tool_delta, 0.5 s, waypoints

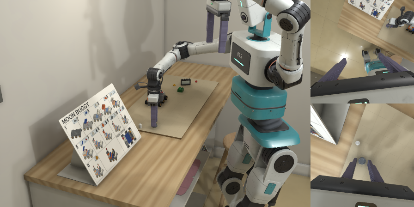R -4 889 1697, 0 100 0, 12 0 99, 44. L 229 393 1387, 0 100 0, -19 0 98, 128. Base. Camera 923, 0 42 91, 100 0 0

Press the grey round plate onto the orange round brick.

R500500511500500500500 L500500500
